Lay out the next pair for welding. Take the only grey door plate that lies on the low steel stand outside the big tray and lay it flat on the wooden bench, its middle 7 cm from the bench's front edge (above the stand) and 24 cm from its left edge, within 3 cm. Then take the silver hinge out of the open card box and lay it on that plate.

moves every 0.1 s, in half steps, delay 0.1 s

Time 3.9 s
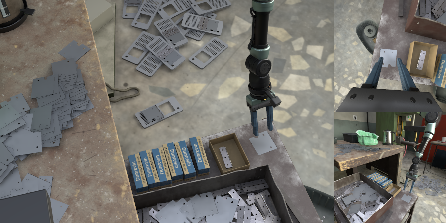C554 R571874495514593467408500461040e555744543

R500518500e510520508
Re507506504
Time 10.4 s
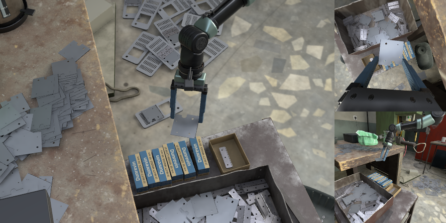C554 R504818470493594466403501523069e563741537

R415454458500518500500
R409464459500518500500
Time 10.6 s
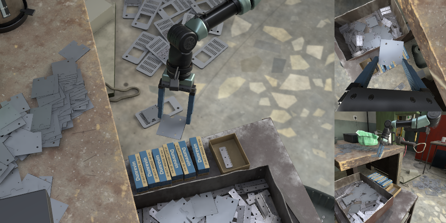C554 R497813466491594467404501528069e562743533

R407474458500518500500
R403488461500516500500
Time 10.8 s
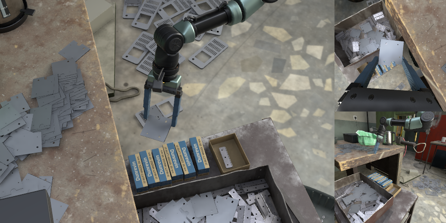C554 R487809462489594468406501535069e557748523

R400500464500516502500
R400510464500514502500e417544443
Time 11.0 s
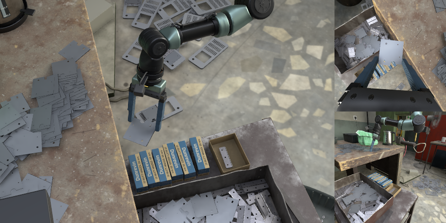C554 R473808456486594470409501542069e545756510

R403518467498514500500
R412536471498512500500
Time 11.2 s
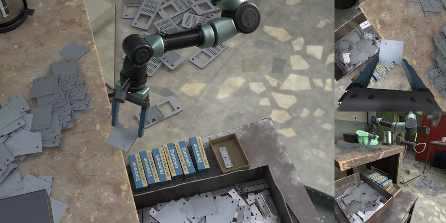C554 R462809453484595471412500547069e536760505

R428550475498510500500
R457552484
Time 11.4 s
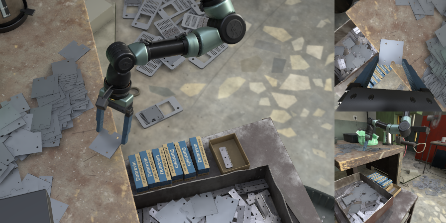C554 R455812451484595472414500550069e532762503

R483546492
R499528494
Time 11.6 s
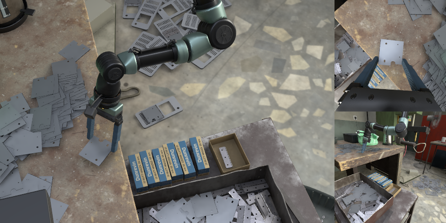C554 R449820449483594472415500552069e526763501

hold
hold
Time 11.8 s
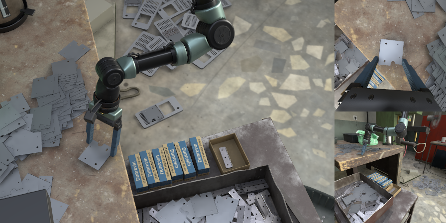C554 R449822448483594471415500552069e526764502

hold
R500500500
R500504500
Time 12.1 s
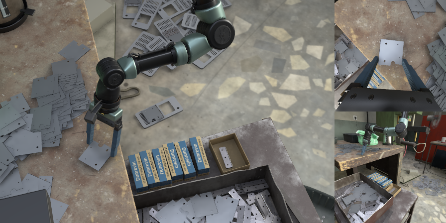C554 R449822448483594471415500552069e527764502

R500510500
R500512500
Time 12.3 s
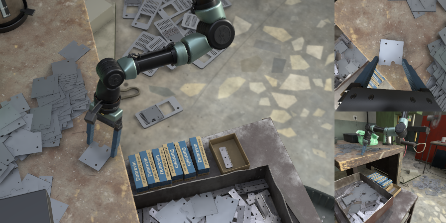C554 R449823448483594471415500552069e526764502

R500510500
R500510500
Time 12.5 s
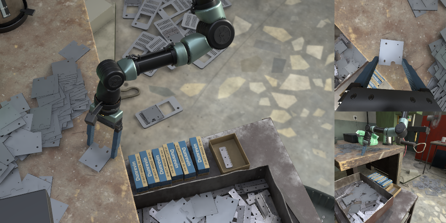C554 R449824448483594471415500552069e526764502

R500514502
R500500500
